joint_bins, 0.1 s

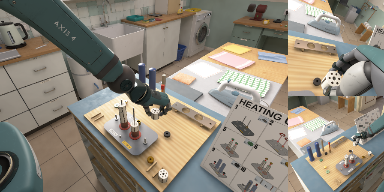R joints 15 15 130 -4 22, 535 -100 186, 13 20 -97, 84 -54 0, 26, tips 15 26 124, 24 66 125, 7 67 125. Torso joints 709. Base. Camera 204 -392 592, 55 58 -60, 72 -69 -2

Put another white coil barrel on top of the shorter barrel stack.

122 117 133 134 129 29 128 128 128 128 128 128 128 128 128 128 128 128 128
